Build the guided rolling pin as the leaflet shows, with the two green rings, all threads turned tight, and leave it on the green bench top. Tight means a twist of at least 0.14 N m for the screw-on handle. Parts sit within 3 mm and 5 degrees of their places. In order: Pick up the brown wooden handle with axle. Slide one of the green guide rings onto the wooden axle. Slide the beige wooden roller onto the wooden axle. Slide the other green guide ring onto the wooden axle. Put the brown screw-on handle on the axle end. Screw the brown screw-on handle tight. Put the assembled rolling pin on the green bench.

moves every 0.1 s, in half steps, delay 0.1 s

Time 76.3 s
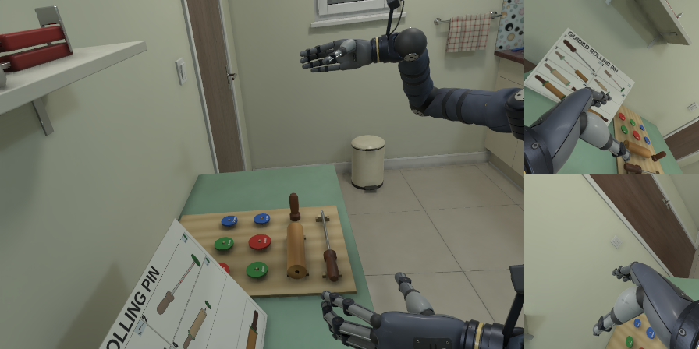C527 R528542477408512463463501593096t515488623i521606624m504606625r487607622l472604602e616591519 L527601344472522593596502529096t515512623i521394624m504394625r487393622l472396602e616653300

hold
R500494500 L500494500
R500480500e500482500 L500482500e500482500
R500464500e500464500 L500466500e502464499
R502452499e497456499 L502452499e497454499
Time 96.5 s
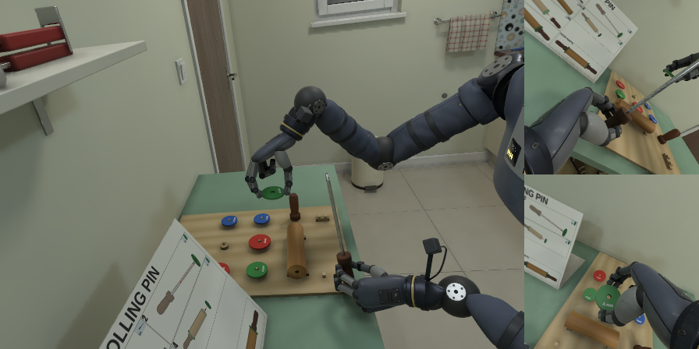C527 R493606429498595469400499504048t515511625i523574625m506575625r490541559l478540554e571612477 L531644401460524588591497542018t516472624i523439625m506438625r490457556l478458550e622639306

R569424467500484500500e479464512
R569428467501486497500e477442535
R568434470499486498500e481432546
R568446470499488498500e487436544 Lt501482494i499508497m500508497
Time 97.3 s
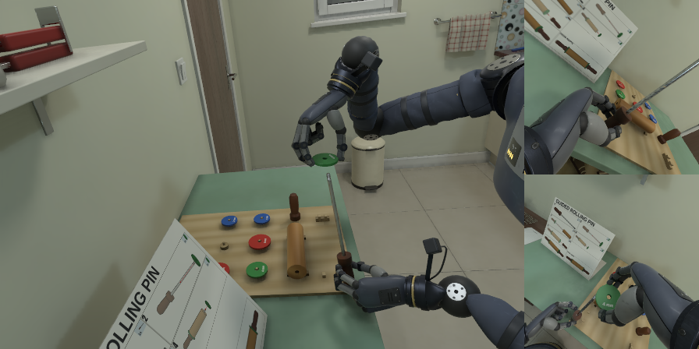C527 R524581416504595470401499486048t515511625i523574625m506575625r490541559l478540554e566593488 L531644401460525588591497542018t516472624i524439625m506438625r490457556l478458550e622639306

R522498490e500484511 L500500500
R509500495e500492506
hold
hold
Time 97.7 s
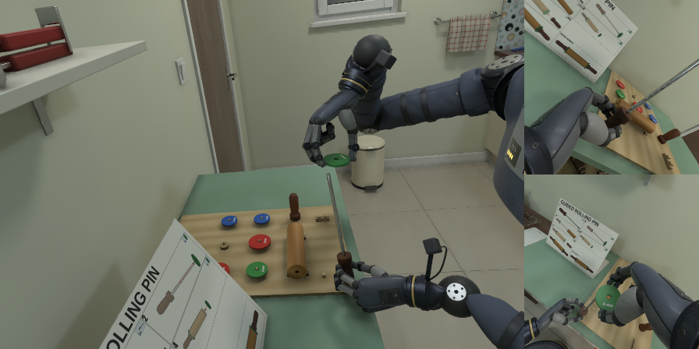C527 R528581413504595469401500486048t515511625i523574625m506575625r490541559l478540554e566589491 L531644400460525588591497542018t516472624i524439625m506438625r490457556l478458550e622639306

hold
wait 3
L500500500503500501500
L498500501503500503500
L499500503507500506500t500482495
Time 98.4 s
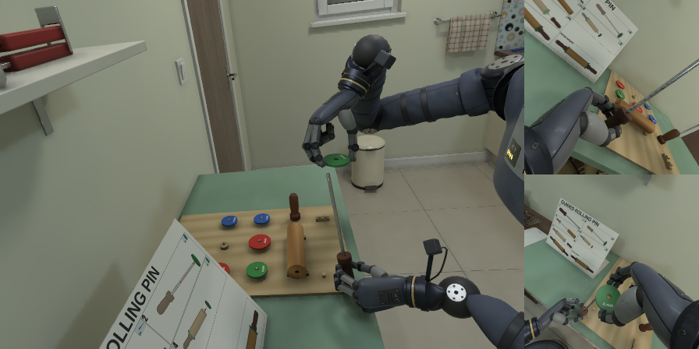C527 R528581413504595469401500485048t515511625i523574625m506575625r490541559l478540554e566589491 L531644400459523588591497542018t516472624i524439625m506438625r490457556l478458550e622639306

L497500503510500509500
L497500503513500510500
R503498501 L498500505513500512500
L498500505513500510500
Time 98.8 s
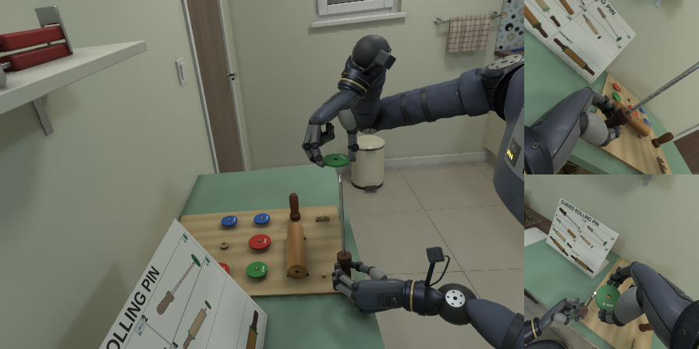C527 R528581413504595469401500485048t515511625i523574625m506575625r490541559l478540554e566589491 L530643401459516590591500542018t515472624i524439625m506438625r490457556l478458550e628640312

L499504503509500507500
R500500500 L500508500506500504500
L500508500
L500506500
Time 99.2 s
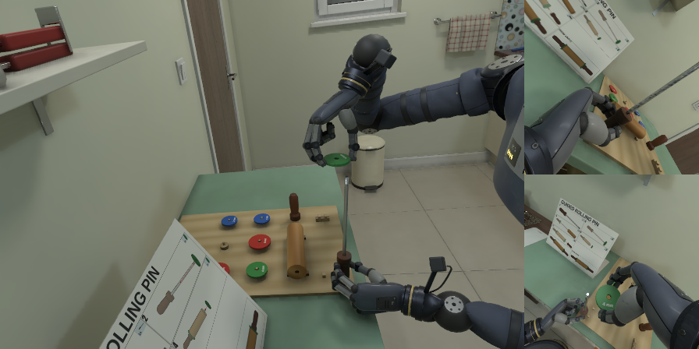C527 R528581414504595469401500486048t515511625i523574625m506575625r490541559l478540554e566589491 L530644402458506591591502542018t515472624i524439625m507438625r490457556l478458550e639640326

hold
L500506500500500500500
hold
hold
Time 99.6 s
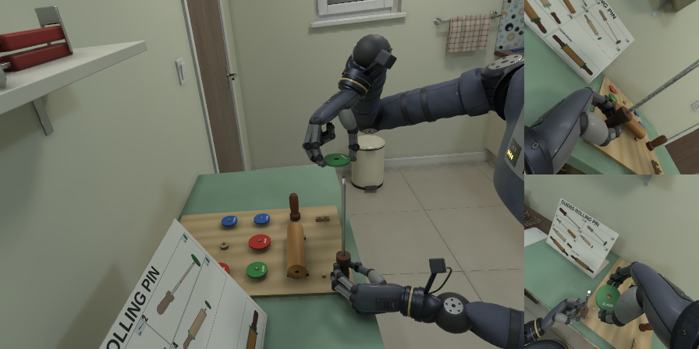C527 R528581413504595469401500486048t515511625i523574625m506575625r490541559l478540554e566589491 L530644402458506591591502542018t516471624i524438625m507438625r490457556l478458550e641639329

hold
hold
hold
hold
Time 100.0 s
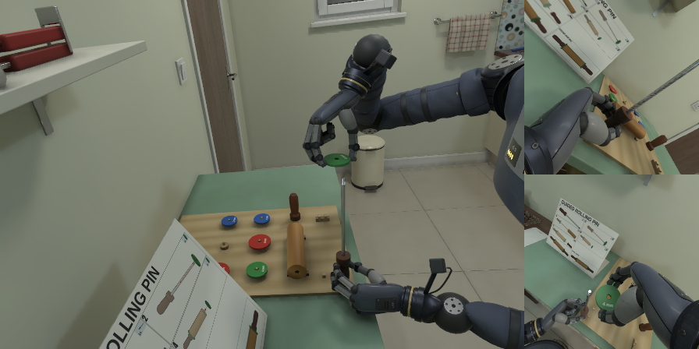C527 R528581413504595469401500485048t515511625i523574625m506575625r490541559l478540554e566589491 L530644402458506591591502542018t516471624i524438625m507438625r490457556l478458550e641639330

R500500496
R501502487i501497500m500497500r500501500e497486503
R502504478e495478504
R503504473e490484495
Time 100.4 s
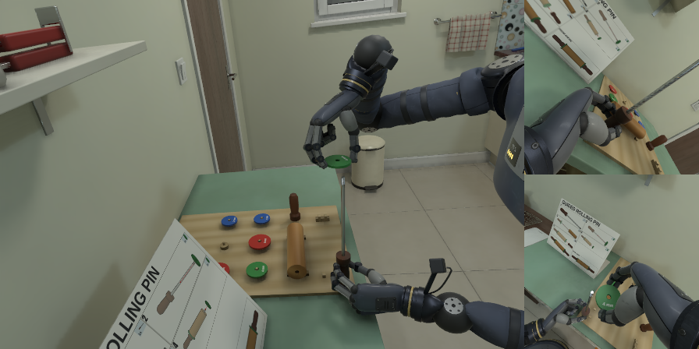C527 R528581412504595469401500485048t515511625i524574625m506575625r490541559l478540554e565588491 L530644402458506591591502542018t516471624i524438625m507438625r490457556l478458550e641639330

R503506469 Le504500505
R502508467
R503506473
R502508482
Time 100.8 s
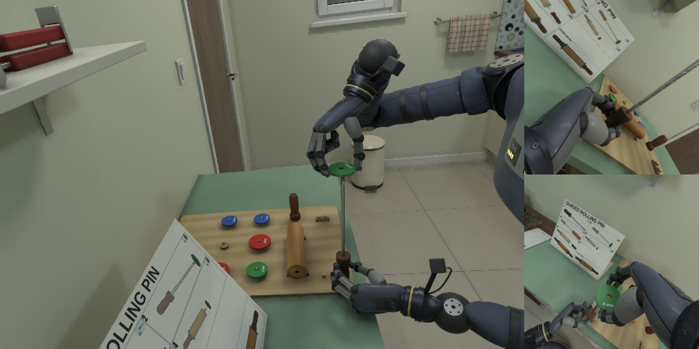C527 R529582406504595469401500485048t515511625i525574626m506575626r490542559l478540554e563586488 L530644402458506591591502542018t516471624i524438625m507438625r490457556l478458550e641639331

R501508491
R499508498499500498500
R500508500
R500508500
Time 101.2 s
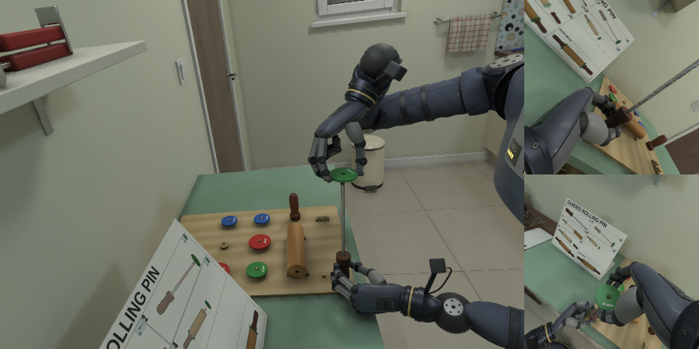C527 R529584403505595469401500485048t515511625i525574626m506575626r490542559l478540554e562587486 L530644402458506591591502542018t516471624i524438625m507438625r490457556l478458550e641639331

R500508500
hold
hold
Lt499483495i499508498m499510496
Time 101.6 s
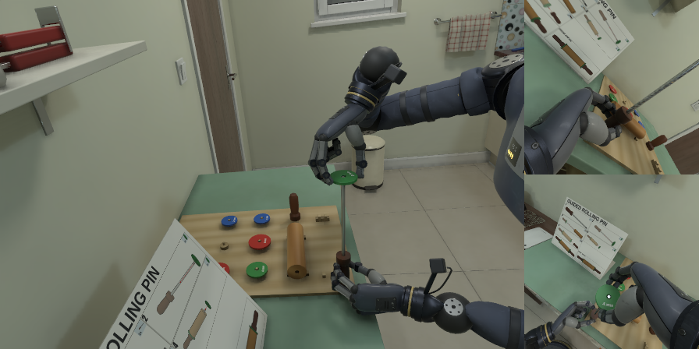C527 R529586403505595469401500485048t515511625i525574626m506575626r490542559l478540554e563587486 L530644402458506591591502542018t516471624i524438625m507438625r490457556l478458550e641639331

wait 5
R500508500
R500516500501500502500
R501534502
R499550503t501507499i499496499
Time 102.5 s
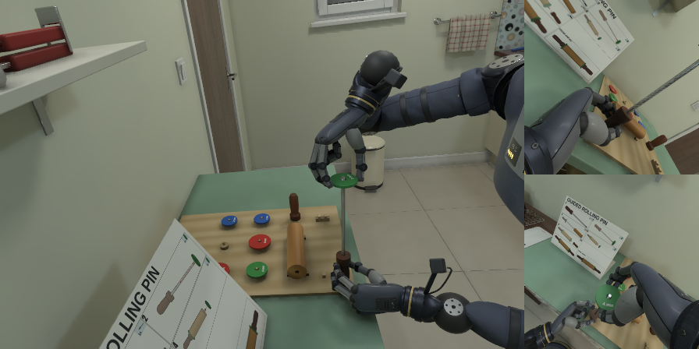C527 R530588403504595469401500485048t515511625i525574626m506575626r490542559l478540554e563589487 L530644402458506591591502542018t516471624i524438625m506438625r490457556l478458550e641639331

R498570501
R498586501
R500594500
R500594500
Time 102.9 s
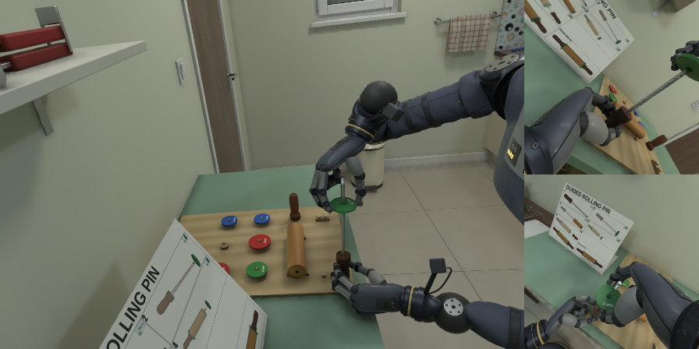C527 R529604403504595469401500485048t515511624i524574625m506575626r490542559l478540554e569597490 L530644402458506591591502542018t516471624i524438625m506438625r490457556l478458550e641639331

R498592501
R497588499
R500578500
R500564500
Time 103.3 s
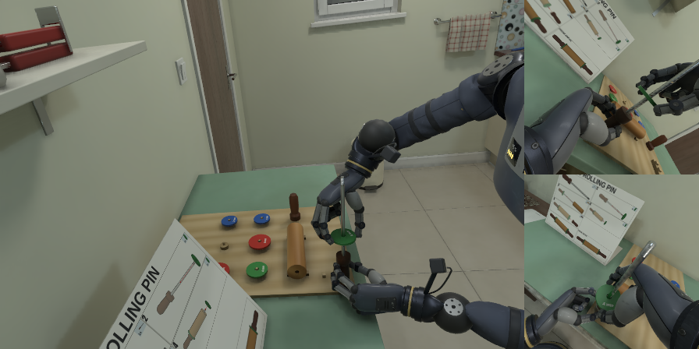C527 R529624403504595469401500485048t515511624i524574625m506575626r490542559l478540554e578608492 L530644402458506591591502542018t516471624i524438625m506438625r490457556l478458550e641639331

R500546500
R500530500t501505500i499497500m500498499e508506505
R498516501t500502500i500499500m500499500
R498508501t500499500i500501500m500501500
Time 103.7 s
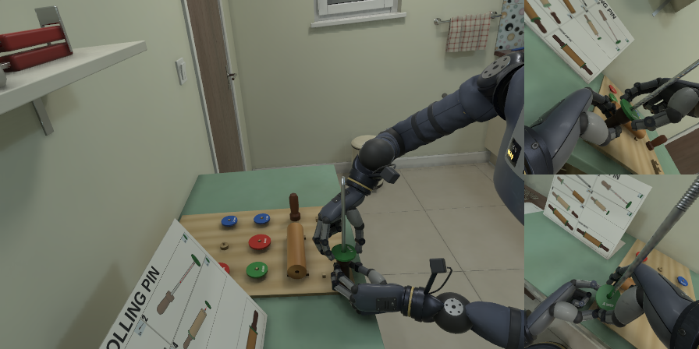C527 R529633403504595469401500485048t515511624i524574625m506575626r490542559l478540554e583612493 L530644402458506591591502542018t516471624i524438625m506438625r490457556l478458550e641639330

Rt500498500i500502500m500502500
Rt500497500i500503500m500504500
Rt500496500i500504500m500505500
Rt500493500i500512500m500512500r500500502l500499502
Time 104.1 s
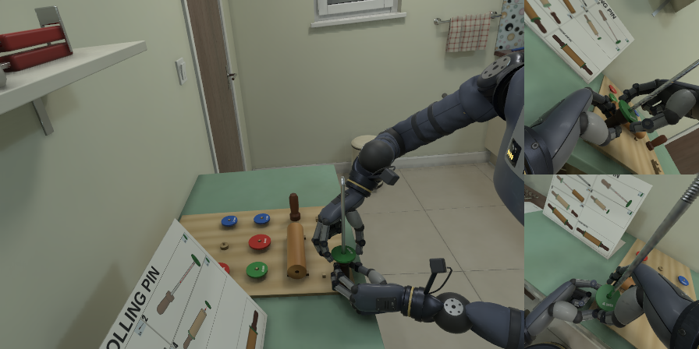C527 R529634403504595469401500485052t515509624i524577626m506577626r490542559l478540554e583612493 L530644402458506591591502542018t516471624i524438625m506438625r490457556l478458550e641640330

Rt500496500l500499504
Rt500499500
Rm500501500r500500502l501500504
Rl501500502
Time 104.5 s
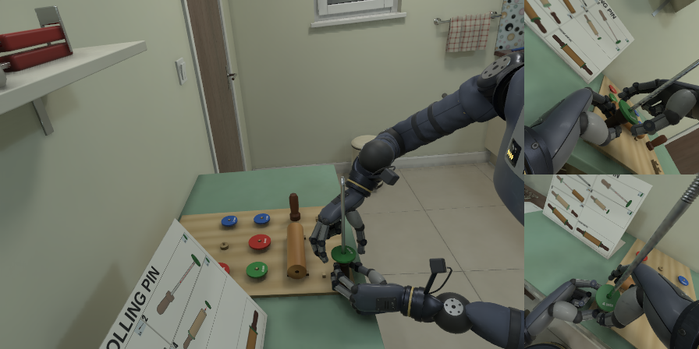C527 R529634403504595469401500485069t515504624i524588626m506589626r490542561l478539557e583612493 L530644402458506591591502542018t516471624i524438625m506438625r490457556l478458550e641640330

Rr500500502 Lt498483494
R498498507r500500502l500500501
R496496519i499500500
R493492533501500502500r500500502
R490492547r500499501
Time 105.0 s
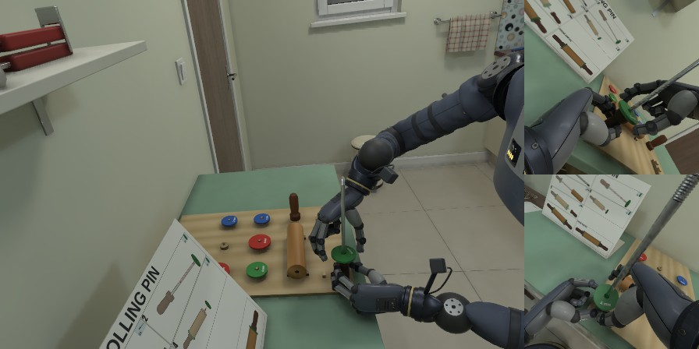C527 R529633405504595469401500485068t515505624i524588626m506588626r490541564l479539559e584611494 L530644402458506591591502542018t516471624i524438625m506438625r490457556l478458550e641640330

R479492557500504504500r500499501
R469496565502508510500t500503500i500497500m500498499r500499501
R453502567502512516500t500506500i500498500l500500499
R442510565503516520500t500502500i500498500l501500500
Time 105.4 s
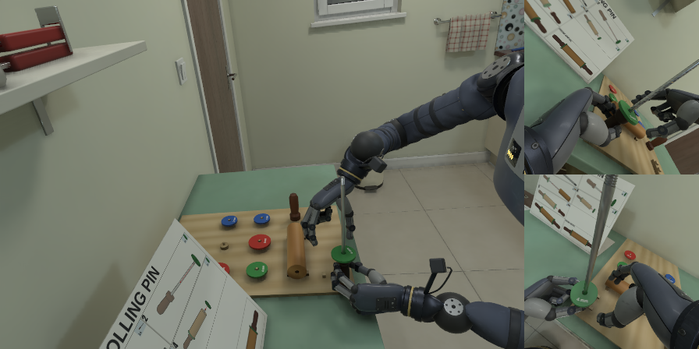C527 R524632417499595470401495488067t515505624i523588626m506588626r490540565l479539560e589608502 L530644402458506591591502542018t516471624i524438625m506438625r490457556l478458550e641640330

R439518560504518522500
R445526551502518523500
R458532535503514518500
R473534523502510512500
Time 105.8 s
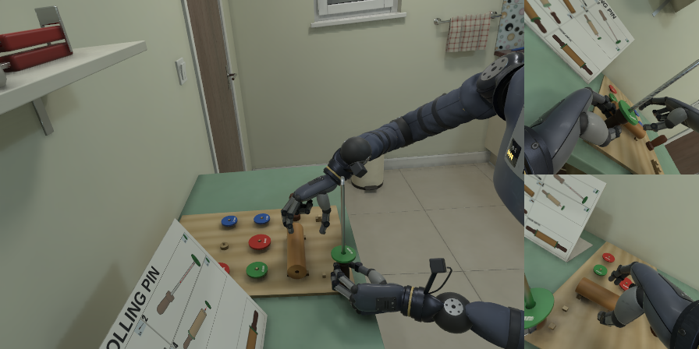C527 R511635430481594473402480500063t515508624i523586625m506586625r490540566l479539559e595609505 L530644402458506591591502542018t516471624i524438625m506438625r490457556l478458550e641640330

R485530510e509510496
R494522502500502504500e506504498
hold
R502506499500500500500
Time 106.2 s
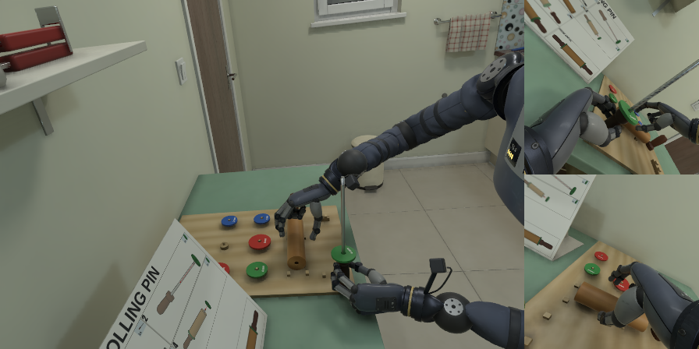C527 R507641433474593475404474504063t515508624i523586626m506586625r490540566l479539560e597612504 L530644402458506591591502542018t516471624i524438625m506438625r490457556l478458550e641639330

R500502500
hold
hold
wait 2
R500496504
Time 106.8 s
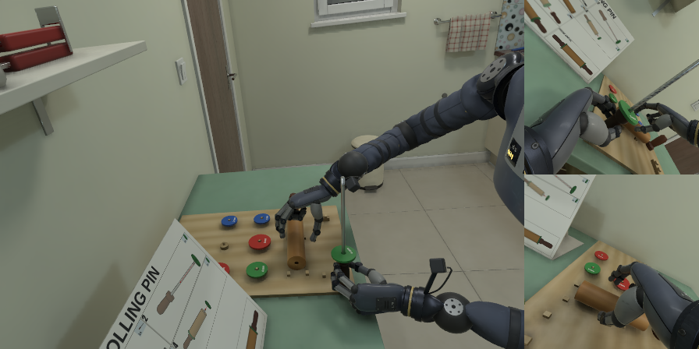C527 R507642433474593475404474504063t515508624i523586626m506586625r490540566l479539560e598612504 L530644402458506591591502542018t516471624i524438625m506438625r490457556l478458550e641639330

R500492511
R500494517
R500500523
R501508525
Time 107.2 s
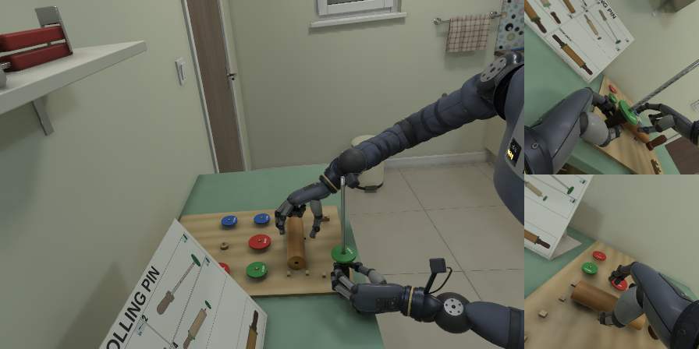C527 R507641436474593475404474504063t515508624i523586626m506586625r490540566l479539560e599611506 L530644402458506591591502542018t516471624i524438625m506438625r490457556l478458550e641639330

R498516522500502500500
R494524513
R493530503
R492530497
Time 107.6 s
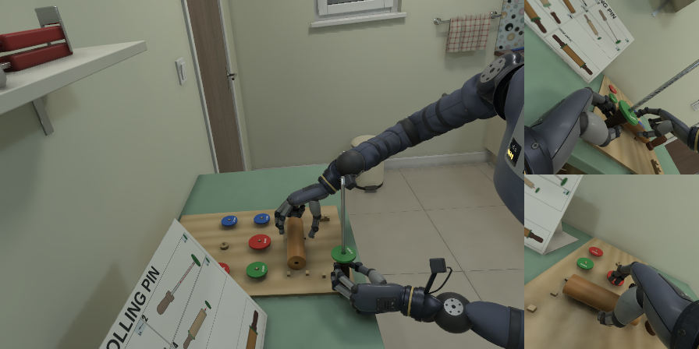C527 R506645440473593475404474505063t515508624i523586626m506586625r490540566l479539560e601610507 L530644402458506591591502542018t516471624i524438625m506438625r490457556l478458550e641639330

R493526494t500505500i500496500m500496500
R495518493m500495500
R497510497t500505500i500495500
R497506499t500505500i500495500m501495500
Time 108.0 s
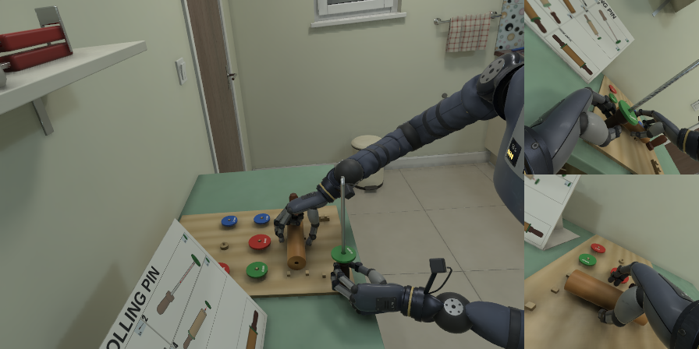C527 R505650439473593475404474505055t515512624i523582626m506582625r490540566l479539560e601613505 L530644402458506591591502542018t516471624i524438625m506438625r490457556l478458550e641639330

Ri500495500m501496500
R500500500t500504500i500495500m500496500
Rt500504500i500495500m500496500
Rt500499500i500495500m500496500
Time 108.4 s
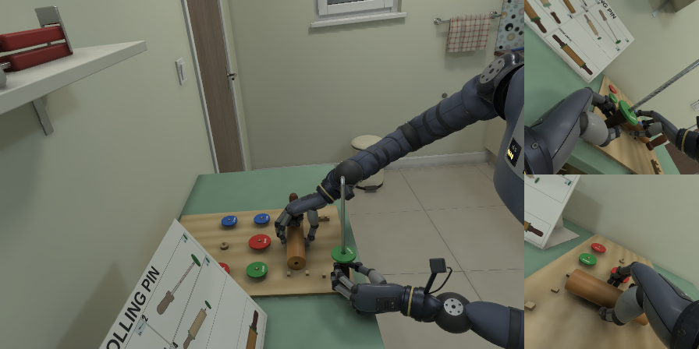C527 R505650439473593475404474505047t515515624i523577626m507578625r490540566l479539560e601613505 L530644402458506591591502542018t516471624i524438625m506438625r490457556l478458550e641639330

Ri500495500m500496500
Ri501500500m500496501
Rm500496500
Rt500501500i500498500m499500500 Lt497484495
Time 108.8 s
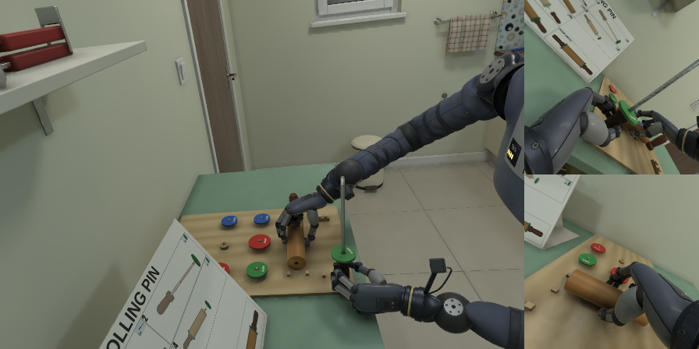C527 R505650439473593475404474505044t515514624i524573626m506573625r490540566l479539560e601613505 L530644402458506591591502542018t516471624i524438625m506438625r490457556l478458550e641639330

Rt500509499i499494499m500497499r500500499l500500499
R500500500t501517498i499491498m500493498r500500497l500500497
R500494500t501521496i499489497m500490497
R500486500r500500497l500500497
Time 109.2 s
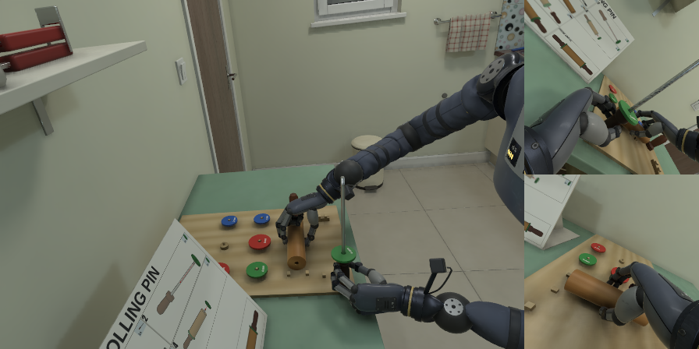C527 R505650439474593475404474505041t515516624i524572625m506572625r490540564l479539558e601613505 L530644402458506591591502542018t516471624i524438625m506438625r490457556l478458550e641639330

R500472500497498499500t501521496i499488498m499490497r500500497l500500498
R500458500495498498500t502521496l500500498
R499444498488496496500r500500497l501501498
R501438497481492495500
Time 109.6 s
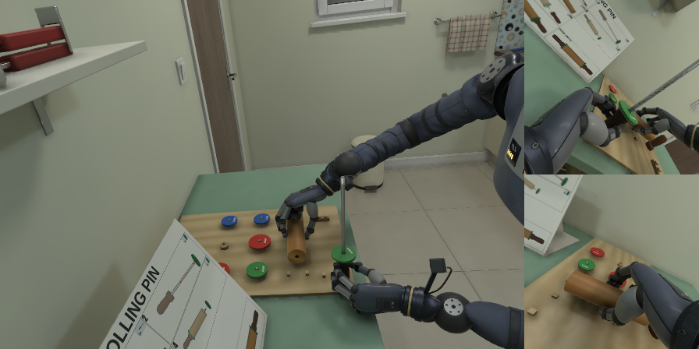C527 R505643439475593472403475505040t515516624i524571626m506572625r491540561l479540555e600611506 L530644402458506591591502542018t516471624i524438625m506438625r490457556l478458550e641639330

R503434497474490493500r500500497l500501498e496456529
R503430497469488491500
R501430497465488488500
R501430497465488488500r499501499l500501498
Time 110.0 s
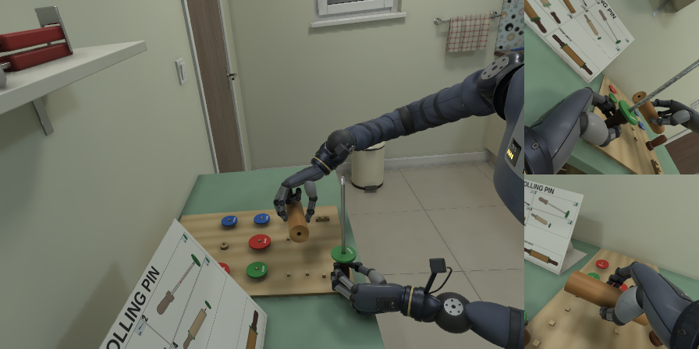C527 R506630437482588455402481502040t515516624i524571626m506571625r491540558l479541553e599602512 L530644402458506591591502542018t516471624i524438625m506438625r490457556l478458550e641639330

R503430497466486490500
R503430497464486490500
R503432497463488488500r500502499
R502430495463488488500
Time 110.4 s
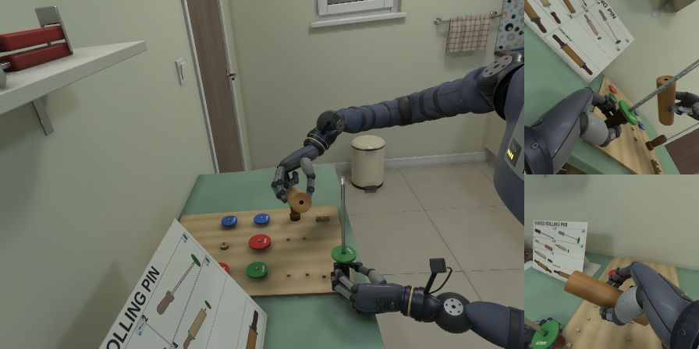C527 R507615436494574433401489496040t515516624i524571626m506571625r490541557l478542551e599596515 L530644402458505591591502542018t516471624i524438625m506438625r490457556l478458550e641639330

R504432494464486490500
R504432494466486490500
R504434494465486488500
R502434493465488488500
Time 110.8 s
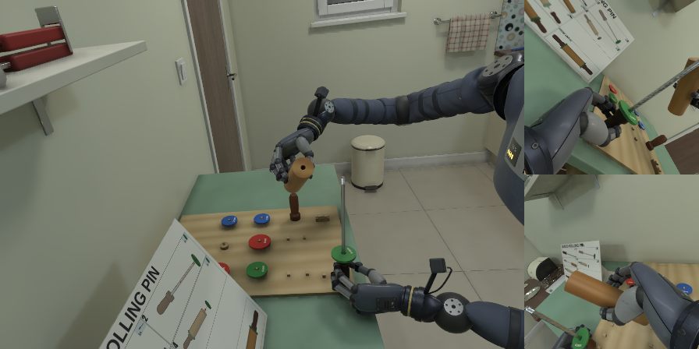C527 R509597434509551414401496487040t515516624i524571626m506571625r490542556l478542551e598595515 L530644402458506591591502542018t516471624i524438625m506438625r490457556l478458550e641639330

R502434493463488488500
R503434492464488490500
R506436489466486490500
R509438484466486490500
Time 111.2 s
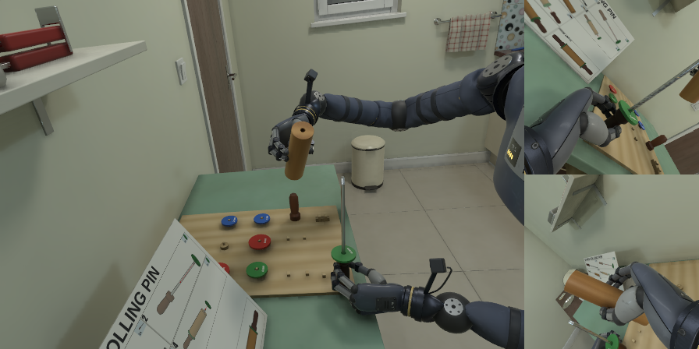C527 R510584432519529406402499480040t515516624i524571626m506572625r490542556l478542551e594598512 L530644402458506591591502542018t516471624i524438625m506438625r490457556l478458550e641639330

R515442473466488490500
R527448458468488489500e492518484
R539454440468488489500e495522482
R545462429469490491500e497528480
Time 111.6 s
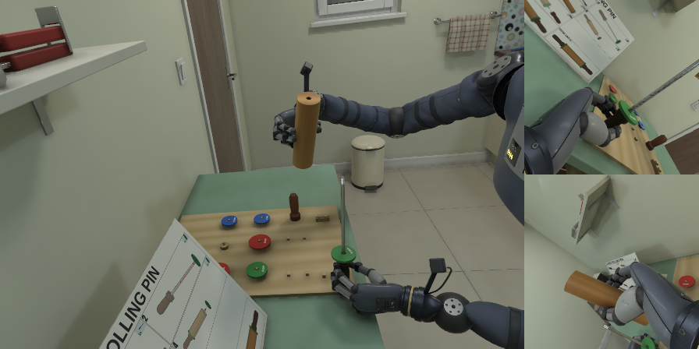C527 R515569425531500405405501469040t514516624i524571626m506572625r490542556l478542551e591602507 L530644402458506591591502542018t516471624i524438625m506438625r490457556l478458550e641639330

R547472426473490491500
R544480431477492492500t504521496m500491497
R536490443483494494500
R528498457488496496500
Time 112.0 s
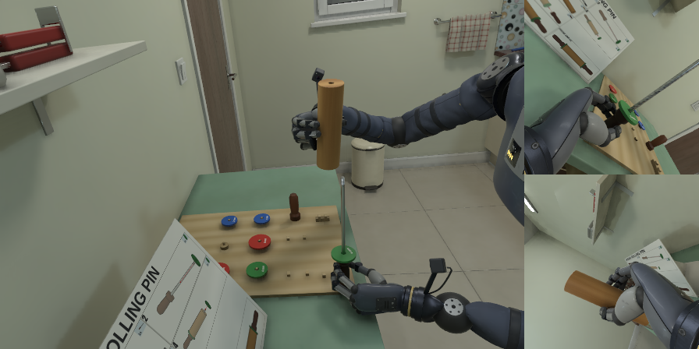C527 R525562409536480409407501463040t515516624i524571626m506571625r490542556l478542551e590608503 L530644402458506591591502542018t516471624i524438625m506438625r490457556l478458550e641640329

R518502474493496498500
R509502486496498500500 Li498509497
R503502492
hold
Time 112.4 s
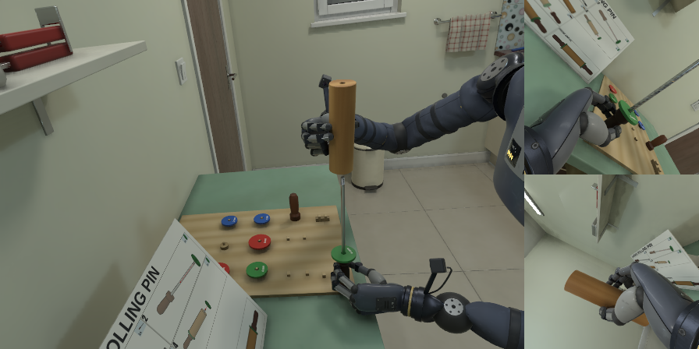C527 R529562405538475411408500461040t516516624i524571626m506571625r490542556l478542551e590612500 L530644402458506591591502542018t516471624i524438625m506438625r490457556l478458550e641640329

R500500500
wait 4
R501502497
R500504496
R500508494
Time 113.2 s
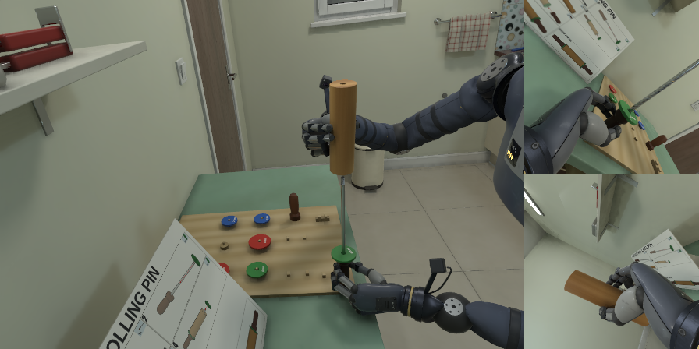C527 R529562404538475411408500461040t516516624i524571626m506571625r490542556l478542551e591612500 L530644402458506591591502542018t516471624i524438625m506438625r490457556l478458550e641640329

R500510494
R500510496
R501510497
R499510498
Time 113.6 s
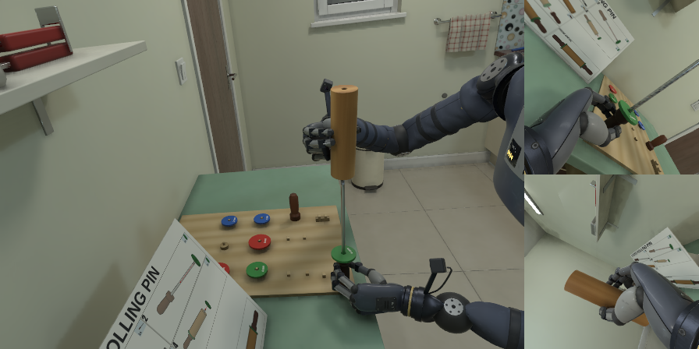C527 R529564403538475411408500461040t516516624i524571626m506571625r490542556l478542551e591613499 L530644402458506591591502542018t516471624i524438625m506438625r490457556l478458550e641640329

R499510498
R500508500
R500504500
hold
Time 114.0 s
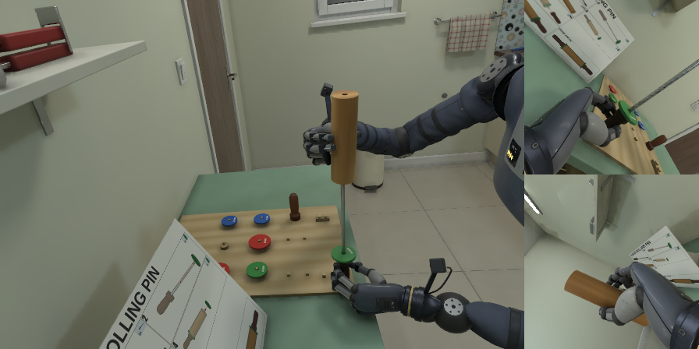C527 R529567403538475411408500461040t516516624i524571626m506571625r490542556l478542551e592614498 L530644402458506591591502542018t516471624i524438625m506438625r490457556l478458550e641640329

hold
hold
R500500500t502522496i498488497
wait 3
R498504501497500499500
R499512503496500500500
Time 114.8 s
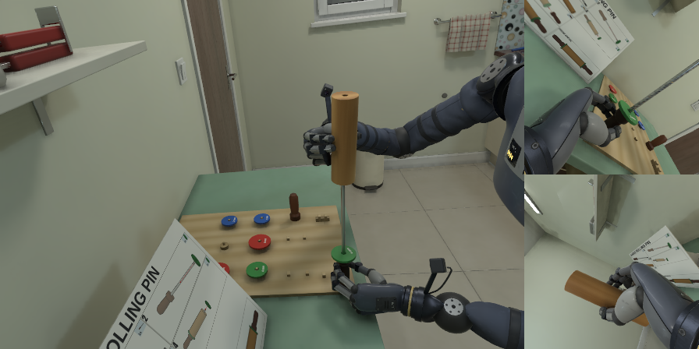C527 R529567403538475411408500461040t515516624i523571626m506571625r490542556l478542551e592615498 L530644402458506591591502542018t516471624i524438625m506438625r490457556l478458550e641640329

R500528504495500498500
R498544505495500498500
R497564503495500498500
R498580501e535538474
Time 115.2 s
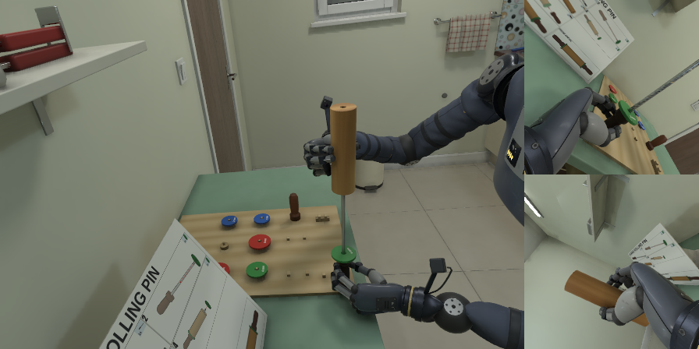C527 R529574404537471412408500461040t515516624i523571626m506571625r490542556l478542551e595620495 L530644402458506591591502542018t516471624i524438625m506438625r490457556l478458550e641640329

R500590500e535536474
R500594500e533534470
R500594500e529532470
R500590500e525526471
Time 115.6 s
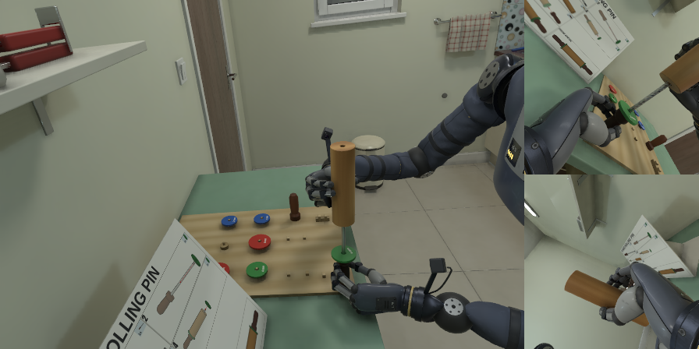C527 R529594404537470412408500461040t515516624i523571626m506571625r490542556l478542551e603628489 L530644402458506591591502542018t515471624i524438625m506438625r490457556l478458550e641639330

R500578500e518522474
R500562500e511516479
R500544500e508510486
R499528498t501516497i499491498m500494498e503506490
